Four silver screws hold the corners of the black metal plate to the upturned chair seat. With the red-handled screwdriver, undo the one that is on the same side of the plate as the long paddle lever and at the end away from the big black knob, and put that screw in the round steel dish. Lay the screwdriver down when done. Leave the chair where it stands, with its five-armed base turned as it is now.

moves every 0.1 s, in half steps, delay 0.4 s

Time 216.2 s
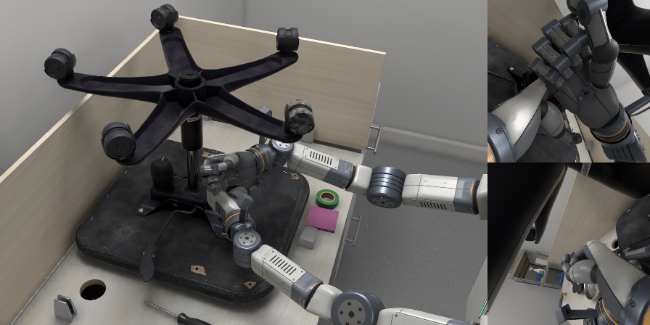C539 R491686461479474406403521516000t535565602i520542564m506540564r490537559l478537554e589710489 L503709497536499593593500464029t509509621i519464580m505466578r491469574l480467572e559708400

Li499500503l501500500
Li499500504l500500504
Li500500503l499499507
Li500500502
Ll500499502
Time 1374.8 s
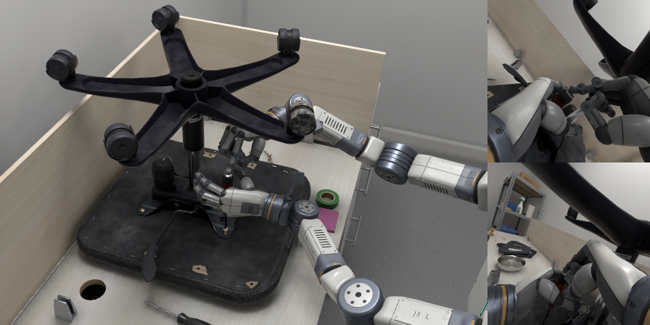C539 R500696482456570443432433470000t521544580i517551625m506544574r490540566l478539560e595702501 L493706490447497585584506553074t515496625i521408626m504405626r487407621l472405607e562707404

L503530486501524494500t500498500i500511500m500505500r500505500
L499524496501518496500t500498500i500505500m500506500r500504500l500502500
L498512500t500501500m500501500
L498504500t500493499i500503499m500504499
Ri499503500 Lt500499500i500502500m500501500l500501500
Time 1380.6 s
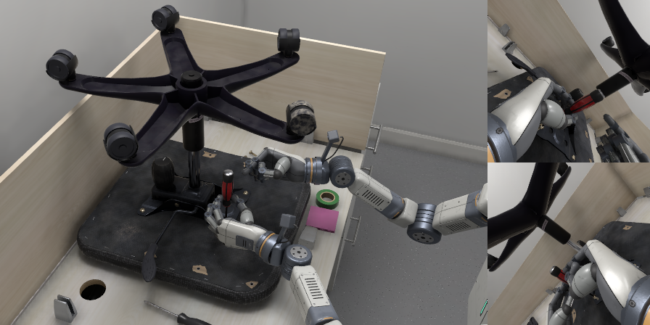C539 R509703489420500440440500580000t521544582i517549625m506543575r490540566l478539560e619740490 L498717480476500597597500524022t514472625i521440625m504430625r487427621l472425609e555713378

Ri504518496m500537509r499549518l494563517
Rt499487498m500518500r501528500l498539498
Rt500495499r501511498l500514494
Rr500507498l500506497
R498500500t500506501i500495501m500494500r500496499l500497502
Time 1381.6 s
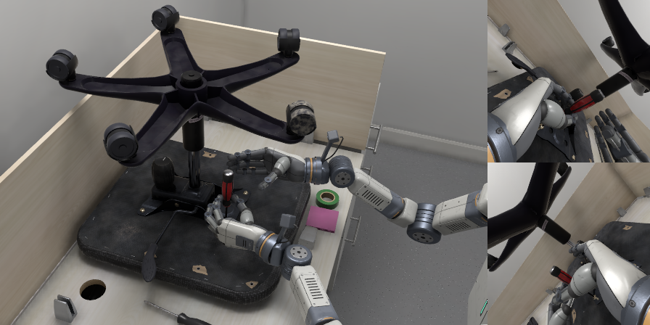C539 R508703488420500440440500580090t515495624i521599626m504600626r488600622l472599605e618740490 L498717480475500597597500525022t514472625i521440625m504430625r487427621l472425609e555713378

R475504484t500512500i500489500m500488500r500488500l500489501
R477502486t500502500i500500499m500499500r500494500l500494500
R481502487t500511498i500495499m500497499r500495500l500494500
Rt500501500i500498500r500497500l500496500
R497500497t501512498i500490499m500494499
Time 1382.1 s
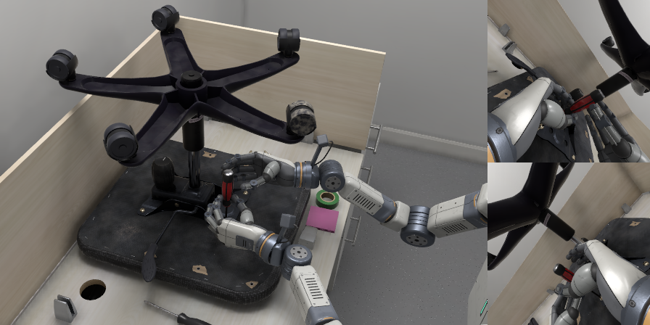C539 R502704484420500440440500580055t515513625i521582626m504584626r488584622l473586609e614739487 L498717480475500597597500525022t514472625i521440625m504430625r487427621l472425609e555713378

Rt500497501i500497501m500496501
Rt500506499i500497500m500498500
Rt499495501i500502501m500499501
Ri500501500m500499500
R500502502
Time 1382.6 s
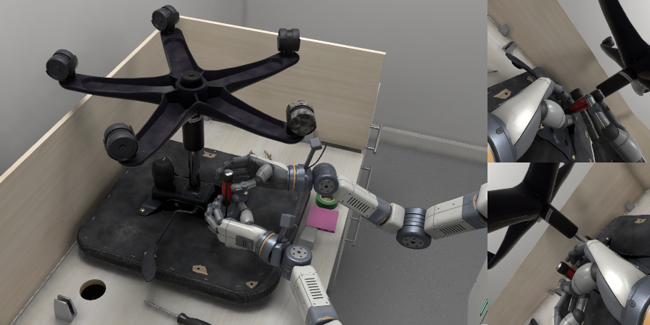C539 R499704482420500440440500580036t516524624i521573625m504577625r488576622l472578609e610738484 L498717480476500597597500524022t514472625i521440625m504430625r487427621l472425609e555713378

hold
hold
hold
Rt500505500i500495500m500495500r500495500l500496500
hold
Rt500505500i500495500m500495500r500495500l500496500
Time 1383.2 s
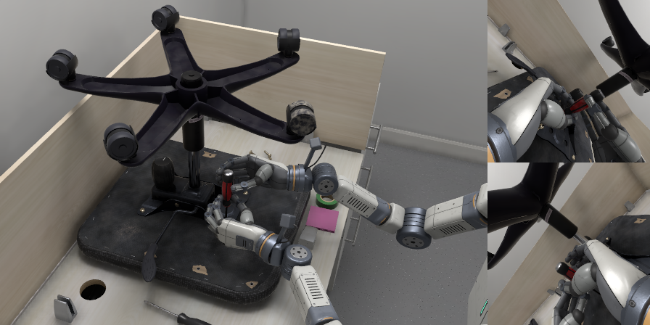C539 R499704483420500440440500580041t515519624i521575625m504576625r488576622l472578609e611738485 L498717480476500597597500524022t514472625i521440625m504430625r487427621l472425609e555713378

Rt500505500i500495500m500495500r500495500l500496500
Rt500504500i500495500m500495500r500495500l500495500
Rt500504500i500495500m500495500r500495500l500495500
Rt500505500i500495500m500495500r500495500l500495500
Rt500500499i500495500m500495500r500495500l500495500
Rt500499500i500499500m500495500r500495500l500495500
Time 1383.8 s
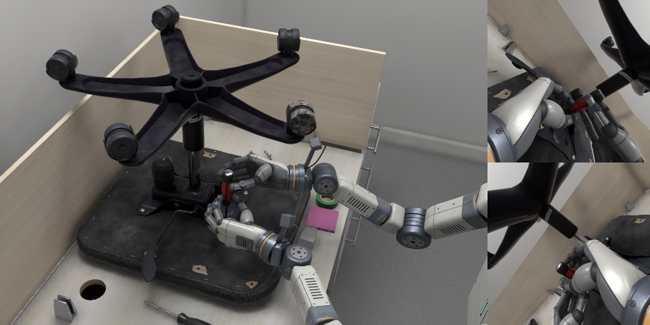C539 R499704483420500440440500580028t515525625i521568625m504569625r488569622l472572609e611738485 L498717480476500597597500524022t514472625i521440625m504430625r487427621l472425609e555713378

Rt501506498i500497499m500499499r500495500l500494500
Rt501516496i500495498m500499499r500499499
Rt502523493i500490497m500498498r500497499
Rt502522494m500496498
Rt502520494i499489497m500495498r500497499
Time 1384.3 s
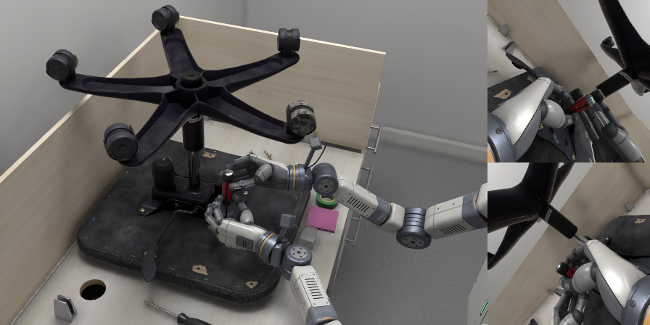C539 R499704483420500440440500580023t515525625i521563626m504563626r488562622l472564609e611738485 L498717480476500597597500524022t514472625i521440625m504430625r487427621l472425609e555714378

Ri499489496r500496498l500499500
Rt501517495r500495498
hold
Lt501497499i500502499
Lt500499500i500499500
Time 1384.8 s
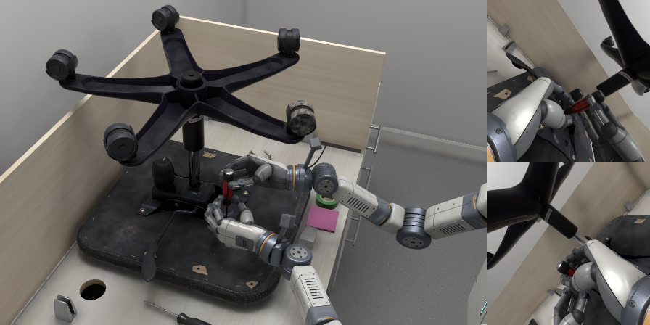C539 R499704483420500440440500580017t515531624i521563625m504563625r487563622l472560609e611738485 L498717480475500597597500525021t513472625i521441625m504430625r487427621l472425609e555714378

Lt500502500i500498500m500498500r500498500l500498500
Lt500504500i500496500m500495500r500495500l500495500
Lt501511499i500486500m500489500r500489500l500489500
Lt501514499i500482500m500488500r500488500l501491500
Lt501510499m500494500r500494500l500495500
Lt501504499i500492500m500501500r500502500l500502500
Lt501500500r500505500
Ll500503500
hold
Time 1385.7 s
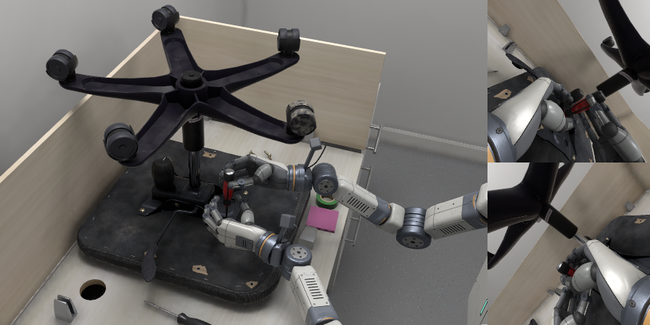C539 R499704483420500440440500580017t515531624i521562625m504563625r487563622l472560609e611738485 L498717480475500597597500525043t514482625i521429625m504420625r487417621l472415609e555714378

hold
L502502490500502500500
L507504473500504500500
L506508460498508500500
L502512457494518501500
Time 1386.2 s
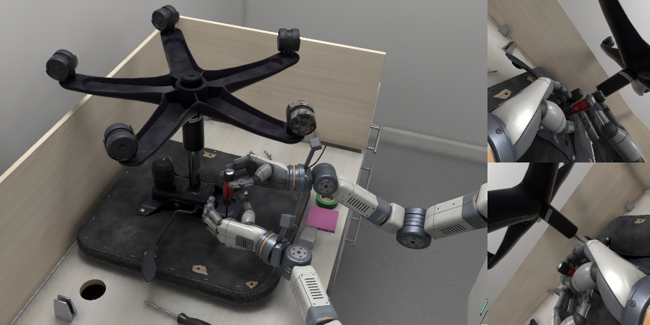C539 R499704483420500440440500580017t515531624i521562625m504563625r487563622l472560609e611738485 L498717480475500597597500525050t515486624i521421625m504421625r487420621l472418609e555714378

L496514466490526500500
L488512481488530499500
Rt500517494r501495498 L483510494487532501500
L482512498485532501500
L484514498485532501500
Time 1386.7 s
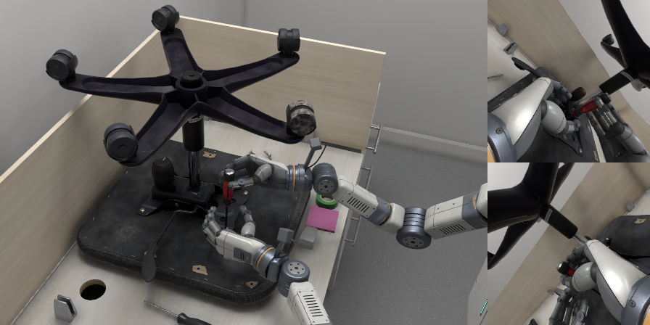C539 R499704483420500440440500580017t515531624i521562625m504563625r487563622l472560609e611738485 L499719472485503599599501515050t515486624i521421625m504421625r487420621l472418609e555714368

L484512500485530501500
L486512499488526499500
L492508500490520500500
L496506501494514501500e503502521
hold
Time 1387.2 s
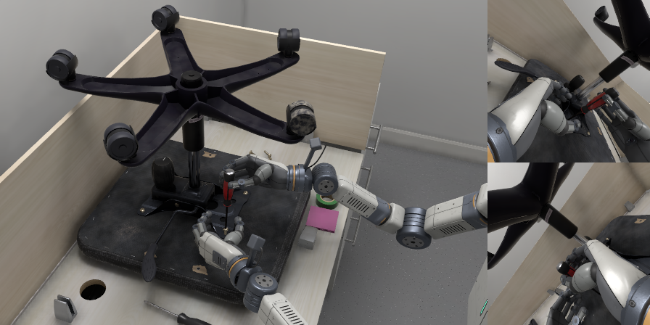C539 R499704483420500440440500580017t515531624i521562625m504563625r488563621l472560609e611738485 L496723470514515598599501486050t515486624i521421625m504421625r487420621l472418609e554711366

hold
hold
hold
hold
L500498498
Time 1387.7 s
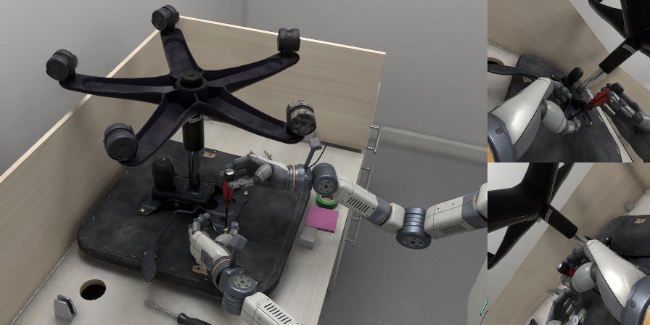C539 R499704483420500440440500580017t515531624i521562625m504563625r488563621l472560609e611738485 L495725470527521594596500472050t515486624i521421625m504421625r487420621l472418609e554712373

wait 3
Li500499501m500501500
Lt500506501i499492502m500510497r500506498l500501500
Lt500515501i497483501m501528479r501526487l503517498
Lt500521499i495481499m501534459r502537468l506538483
Lt500520498i495482497m501522460r503532453l507541461
Li498489497m500508475r502514461l504524456
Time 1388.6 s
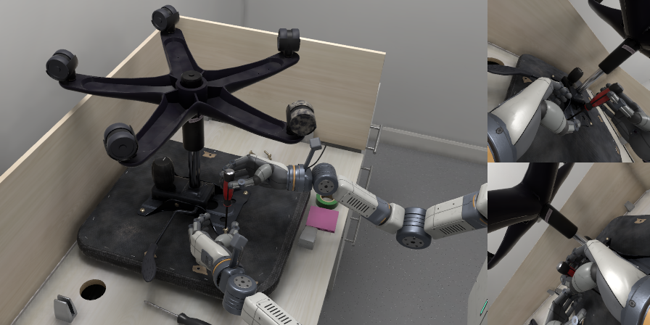C539 R499704483420500440440500580017t515531624i521562625m504563625r488563621l472560609e611738485 L495724470527521594596500472051t515487625i521418626m504423625r487421621l472418609e554712372

Li499495498m501502490r501503477l501506471
Lm501501494l500499486
Lm501500495r500500497
Lr500500498l500499497
hold
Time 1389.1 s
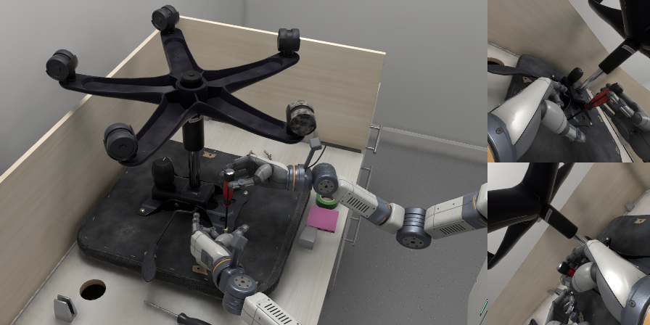C539 R499704483420500440440500580017t515531624i521562625m504563625r488563621l472560609e611738485 L495724470527521594596500473071t515512623i516395624m505456580r490460570l479462565e554712372

hold
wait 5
Le507516506
Rt499517495i499490497 Le510524511
Le510522511
Le509520513
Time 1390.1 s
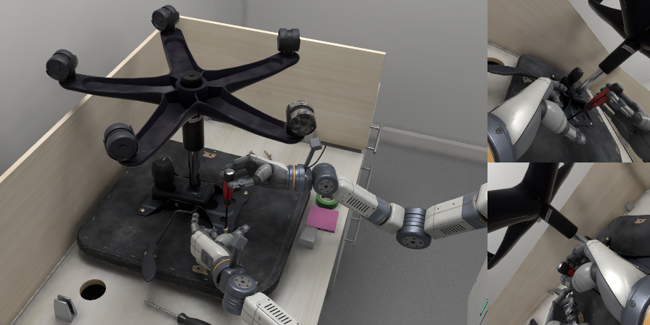C539 R499704483420500440440500580017t515531624i521562625m504563625r488563621l472560609e611738485 L495724470527521594596500473071t515512623i515395623m506456575r490460566l479461560e554712372

Le511520513
L500502502t500492501i500508502e511518515
L501504502494498501500t500484501i500519502e505510505
L503506505485496501500t500485501e498496493
L502510507479492503500t500487500i500513500
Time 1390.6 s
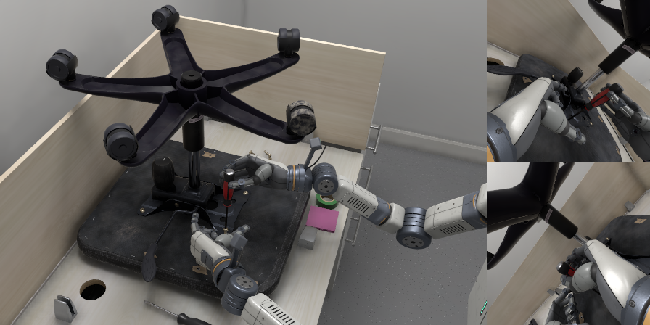C539 R499704483420500440440500580017t514530624i520562625m504563625r488563621l472560609e611738485 L495724470527521594596500472071t515512623i515395623m506456575r490460566l479461560e556716374

L505512512474490504500t500487500i500512500
L507514512470490505500t500486500i500512500
L507514512468488505500t500487500i500512500
L505516512468488505500t500490500i500512500
L505516512468488505500t500491500i500505500
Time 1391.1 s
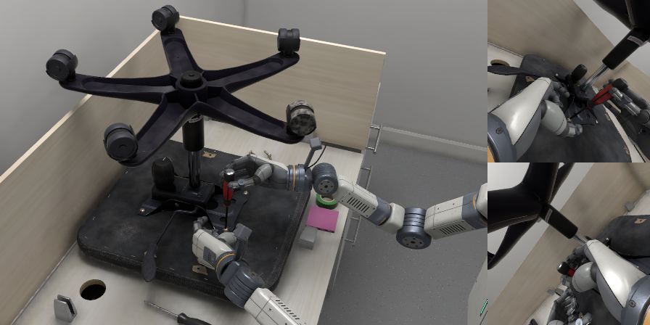C539 R499704483420500440440500580017t514530624i520562625m504563625r488563621l472560609e611738485 L495727471523532592597499476043t515494624i516415625m506456575r490460566l479461560e557717374

L505516514470488505500t500492500i500505500
L505512512472488505500t500499499i500504499m500500499l500500499
L506510510477492503500t501490498i501515497m500500497r500499498l500500498
L502508507483494502500t500497499i500503499m500500499r500499500l501500500
L501506504t501489498i501508498m500500498r500500498l501500499
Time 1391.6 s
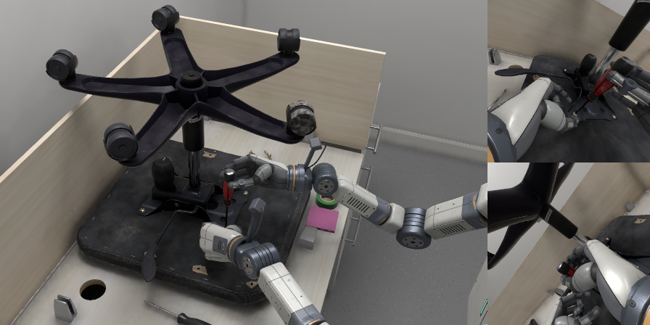C539 R499704483420500440440500580017t514530624i520562625m504563625r488563621l472560609e611738485 L497732474511559580599499487018t515477624i516431625m506456575r490460566l479461560e553709375

Lt499503501i499493502m500500502r500500501l500500501
L500500500498500500500
hold
hold
hold
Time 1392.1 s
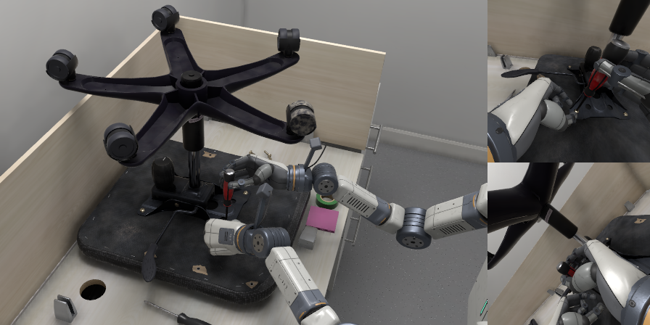C539 R499704483420500440440500580017t514530624i520562625m504563625r488563621l472560609e611738484 L497734475505570571600500493004t516467623i516440623m507456572r490460565l479461559e553706380

L501504502
L501508506
L502510509
L502510507
L501510506
L501510506
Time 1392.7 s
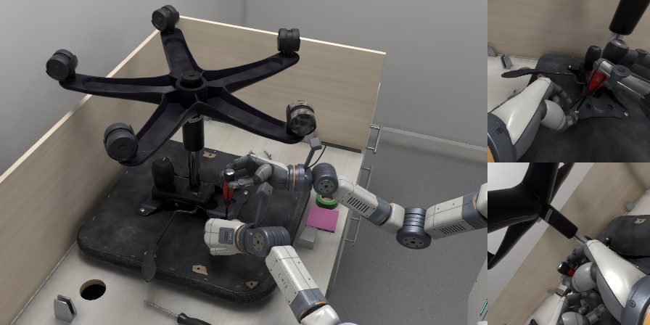C539 R499704483420500440440500580017t514530624i520562625m504563625r488563621l472560609e611738485 L497735476505571570600500493012t515473624i515434626m507456575r490460566l478461560e553706380

L500510508
L500510508
L500508508
L501506506e499494506
L501506504
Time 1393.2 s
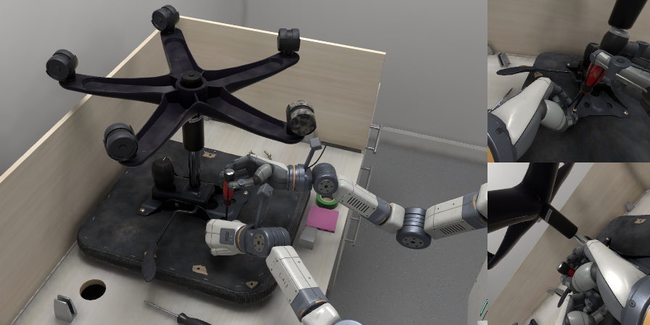C539 R499704483420500440440500580017t514530624i520562625m504563625r488563621l472560609e611738485 L498737478505571570600500493012t515473624i515434626m507456575r490460566l478461560e554707382

L500502502
hold
hold
L498500501t500495500i500506500
hold
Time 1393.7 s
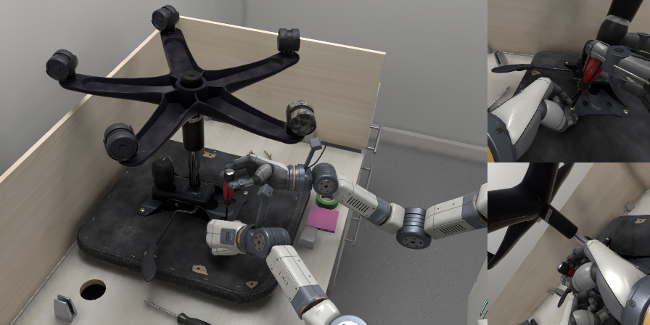C539 R499704483420500440440500580017t514530624i520562625m504563625r488563621l472560609e611738485 L498739479505571570600500493012t515473624i515434626m507456575r490460566l478461560e554707384

L498500501t500495500i500506500
L498500500t500496500i501506500
Lt500496500i501506500
Lt500496500i500503499
Lt500499500i500504499
Lt500496498i501508497m500500499r500500499l501500499
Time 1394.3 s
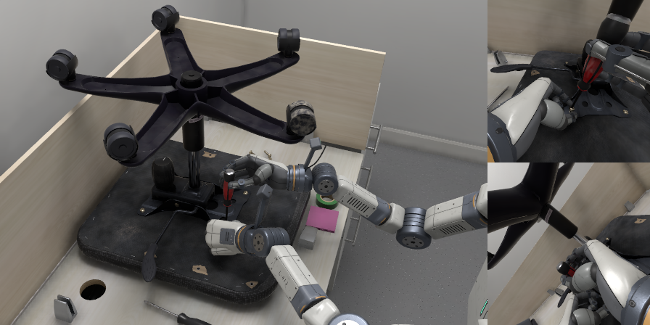C539 R499704483420500440440500580017t514530624i520562625m504563625r488563621l472560609e611738485 L498739480505571570600500493005t515468624i515439626m507456575r490460566l478461560e554707385

Lt501491497i502512496m500500497r500500497l501500497
Li502512496
Lm500500497r500500497
R500496500 Lt500496499i501506498m500500497r500500497l500500498
R500490500 Lm500500497l500500498
R500482500 Lm500500497r500500497l500500498
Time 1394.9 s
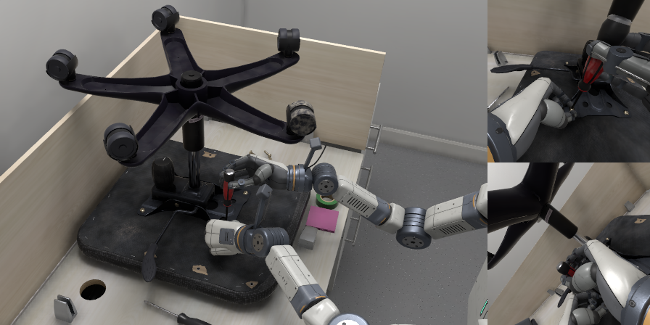C539 R499704483420500440440500580017t514530624i520562625m504563625r488563621l472560609e611738485 L497739480505571570600500493000t515464624i516444625m507456573r490460564l479461558e554707385

R501474502t501517495i500491497r501494498
R503474505 Li501505499m500500497r500499498l500499498
R508476510
R511482515
R512492519 Lt500496499i500504499
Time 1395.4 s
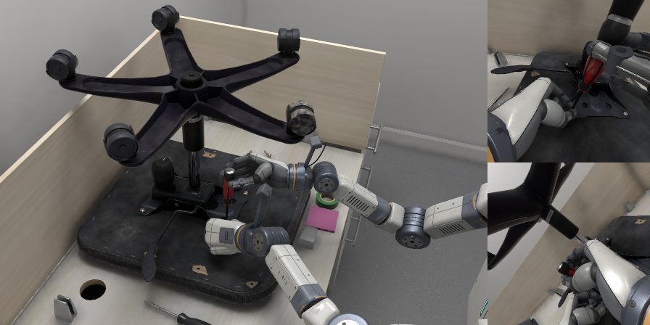C539 R499703483420500440440500580016t514531624i520562625m504562625r487563621l472560609e610738485 L497738480505571571600500493000t516463623i517447624m507456569r490460560l479461555e554707385

R507498512
Li500505498m500500501
R500500500 Lt500496499
hold
Lt500495499i501506498m500500499r499499500
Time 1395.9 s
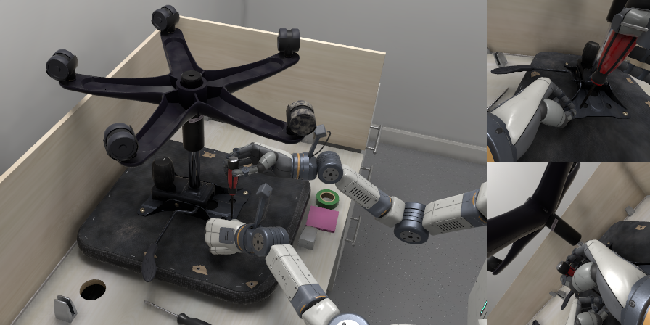C539 R501697486420500440440500580016t515531624i520562625m504562625r488562621l472560609e610736487 L497738480505571571600500493000t516462623i517448625m507456566r490459558l478460553e554707385

Lt500494498i501507497r499499499
L502506500t500493498i501508497m500499498l500499499
L502502500
L502500500m500499498r500499498l500499498
L500498500
L500494500m500500498
hold
Lt500498499i501505498
Lt499499501i500500501m499502511r500502510l501503509
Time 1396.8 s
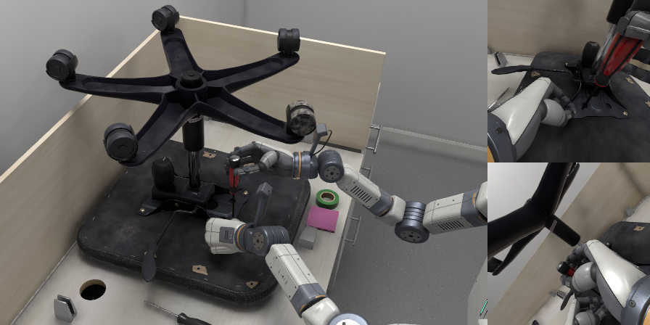C539 R502697486420500440440500580016t515531624i520562625m504562625r488562621l472560609e610736488 L497738480505571570600500493000t516460623i517448625m507455564r490458557l478458552e554706385

hold
Lr500502508
Lt500497500
Lt500496498i501506498
Lt500498499i500503499
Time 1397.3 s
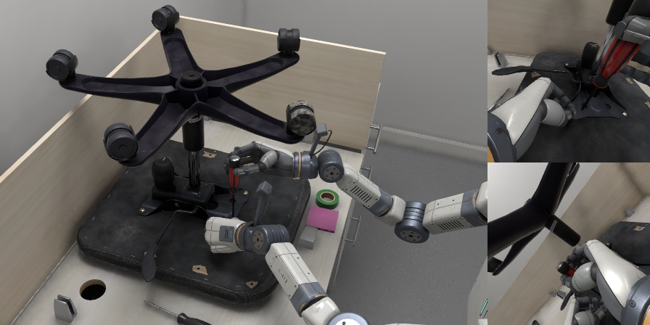C539 R502697486420500440440500580016t515531624i520562625m504562625r488562621l472560609e610736488 L497737480505571570600500493000t516461624i517449625m507456565r490458558l478459552e554706385

Lt500504499i499495500
Lt500509500i499488500
Lt500510500i498484501
Li499490500
hold
hold
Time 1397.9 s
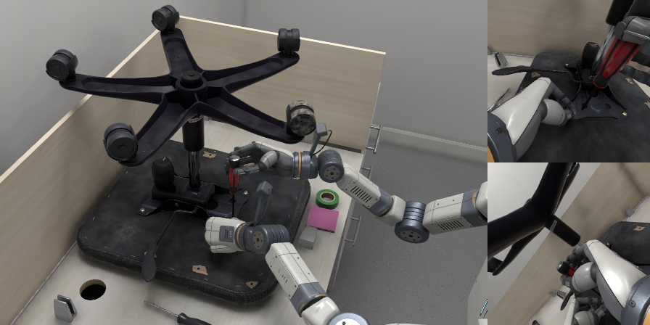C539 R502697486420500440440500580016t515531624i520562625m504562625r488562621l472560609e610736488 L497737480505571570600500493000t515461624i517448626m506457574r490460566l479461560e554706385

hold
hold
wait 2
L500504500
L500508500
L500512500
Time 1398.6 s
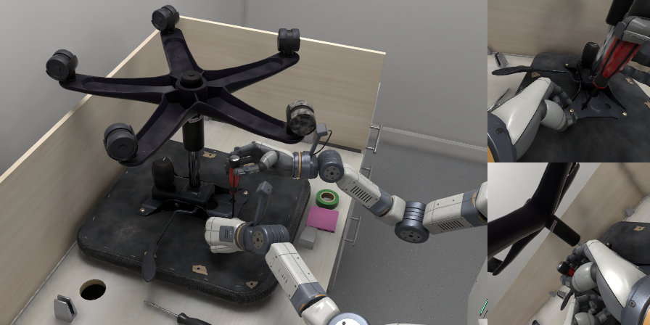C539 R502697486420500440440500580016t515531624i520562625m504562625r488562621l472560609e610736488 L497737480505571570600500493010t515471624i515436625m506457574r490460566l479461560e554706385

L500512500
L500512498
L500510498
hold
hold
L500504500500500500500t500498500i500501500
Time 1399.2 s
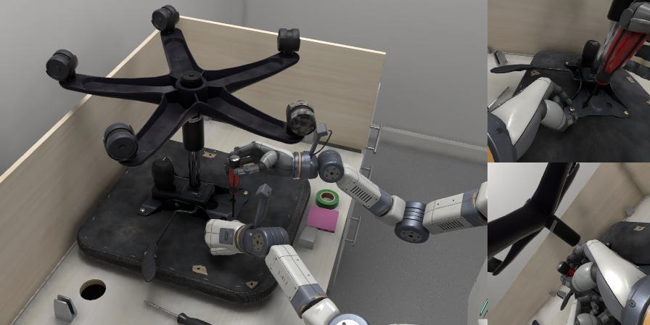C539 R502697486420500440440500580016t515531624i520562625m504562625r488562621l472560609e610736488 L497740480505571570600500493010t515471624i515436625m506457574r490460566l479461560e554707385

Lt500495500i500504500
L500502502
Lt500496500i500503500
Lt500496500i500504500
hold
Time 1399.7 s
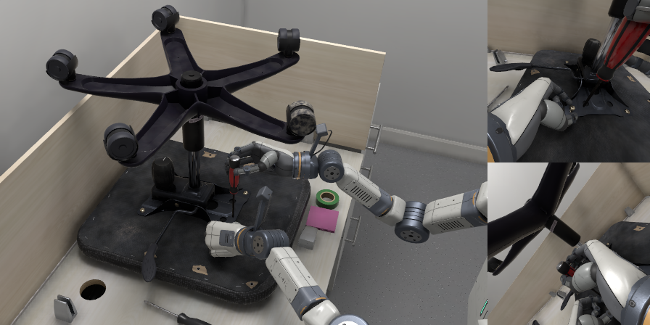C539 R502697486420500440440500580016t515531624i520562625m504562625r488562621l472560609e610736488 L498741480505571570600500493008t515471624i516438625m506457574r490460566l479461560e554708385

L500498500t500496500i500504500
Lt500498499i500501499
Lt501494498i501505498m500500498r500500498l500499498
Lm501500497r500500497l501500497
Lt501494498i501506498
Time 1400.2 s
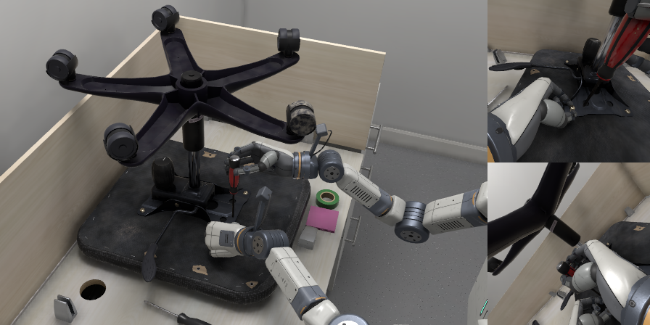C539 R502697486420500440440500580016t515531624i520562625m504562625r488562621l472560609e610736488 L497741480505571570600500493001t515465625i516443626m506457574r490460566l479461560e554708385

Lm500500497r500500497l501500497
Lm500500497r500500497
Li501503499m500500497l500500498
Lt500498500i500502500m500500497r500499498l500499498
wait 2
Lt501496499r500499499
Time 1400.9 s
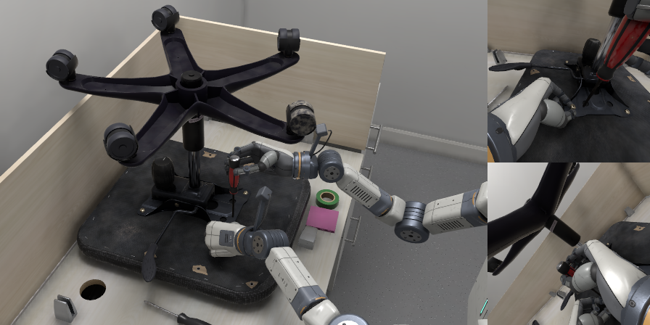C539 R502697486420500440440500580016t515531624i520562625m504562625r488562621l472560609e610736488 L497741480505571571600500493000t515463623i516445624m506456570r490460562l479461556e554708385

hold
Lr500499500
L500498500
L500496500t500497499
L500492500m500500501l500500501
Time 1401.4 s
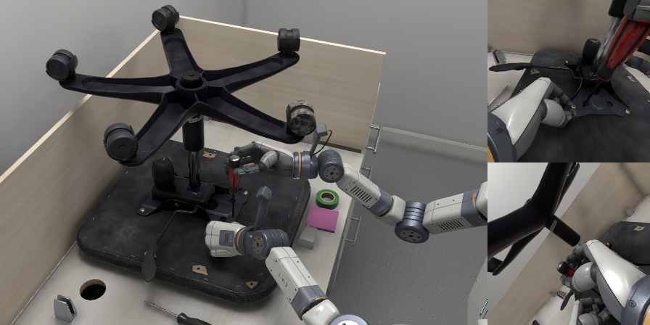C539 R502697486420500440440500580016t515531624i520562625m504562625r488562621l472560609e610736488 L497741480505571570600500493000t515463624i516445625m506456567r490459560l479460554e554708385

L500490498r500500501
L500490498
L500490498
L500494498
hold
